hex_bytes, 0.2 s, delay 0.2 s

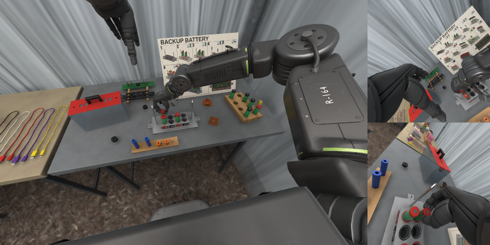R -95 425 389, 0 100 -3, -95 1 32, 14, tips 12 26 104, 20 52 105, 5 53 105, -9 36 47, -18 35 43. L -120 141 328, 0 100 0, 19 0 -98, 81, tips 13 10 103, 18 -89 104, 3 -90 105, -11 -90 102, -24 -88 86. Base. Camera 507, 0 80 61, 100 0 0

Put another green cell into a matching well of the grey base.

800800800800800800FFF800800800800800800800800800800800800800800800800800800800800800000800800800800800800800800800800800800800800800800800800
